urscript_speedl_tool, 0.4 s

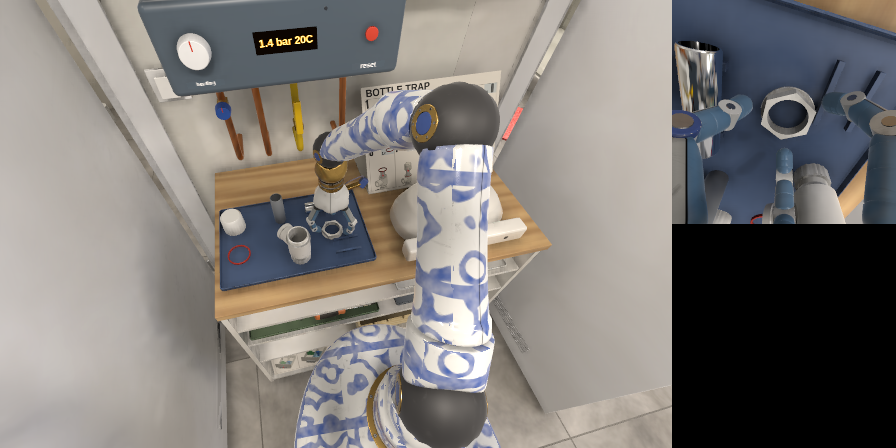R -11 675 518, 0 100 1, -5 1 -100, 69, tips 0 -40 147, 40 23 146, -35 20 147. Base. Camera 713, 0 80 61, 100 0 0

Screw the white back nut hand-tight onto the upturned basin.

speedl(in_tool([-0.002, 0.002, 0.023, 0.00, 0.00, -0.55]), a=5)
rq_move(136)
set_thumb([0.000, 0.000, 0.000])
set_index([-0.005, -0.004, 0.000])
set_middle([0.000, 0.000, 0.000])
set_base([0.000, 0.000, 0.000])
